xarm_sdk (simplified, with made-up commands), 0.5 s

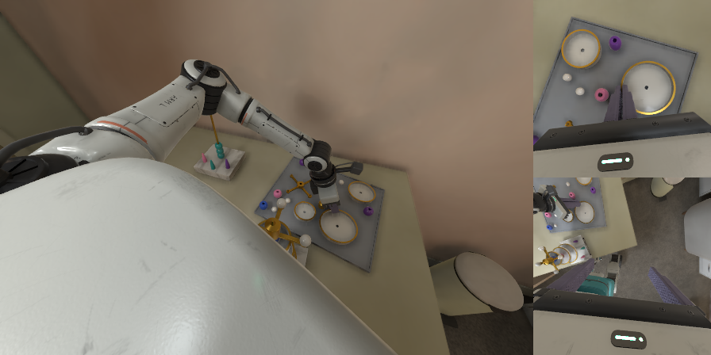R 325 -181 474, 0 0 -100, 0 -100 0, 128. L 522 116 30, 28 -32 -91, -75 -66 0, 3. Base. Head 45 49. Camera 126 55 562, 47 46 -75, 70 -71 0
right.set_servo_cartesian([325.2, -181.4, 473.9, -180.0, 0.0, 0.0])
right.set_gripper_position(850)
left.set_servo_cartesian([521.5, 116.2, 30.2, 180.0, -24.9, -48.8])
left.set_gripper_position(23)
base.move(0.0, 0.0, 0.0)
head.move(44.7, 48.7)

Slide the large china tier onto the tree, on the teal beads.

left.set_servo_cartesian([519.9, 122.6, 56.2, 180.1, -24.9, -47.7])
left.set_gripper_position(2)
base.move(0.1, 0.0, 0.0)
